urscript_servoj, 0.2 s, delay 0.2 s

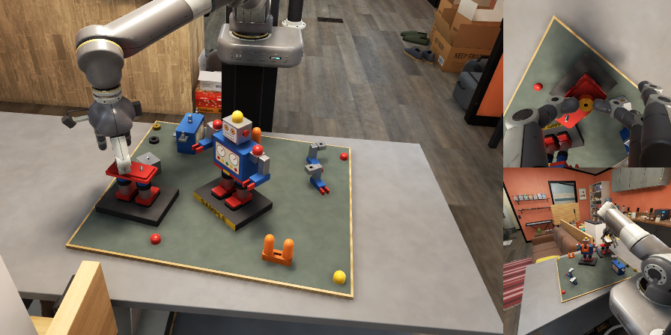R joints 0 64 -51 61 21 89 82, 711 -277 144, 0 1 -100, -89 -45 0, 21, tips 0 -25 158, 30 97 176, 0 19 160, -30 94 176. Torso joints 789. Base. Camera 1499 43 752, -80 -1 -60, -4 100 5
servoj([-0.0030, 1.1140, -0.8917, 1.0586, 0.3631, 1.5517, 1.4367])
rq_move(220)
set_thumb([0.000, -0.025, 0.158])
set_index([0.030, 0.097, 0.176])
set_middle([0.000, 0.019, 0.160])
set_ring([-0.030, 0.094, 0.176])
set_torso([0.789])
set_base([0.000, 0.000, 0.0000])

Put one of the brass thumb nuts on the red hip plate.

servoj([-0.0046, 1.1165, -0.8907, 1.0609, 0.3666, 1.5460, 1.4387])
rq_move(212)
set_thumb([0.000, -0.028, 0.158])
set_middle([0.000, 0.022, 0.160])
set_base([0.000, 0.000, 0.0006])
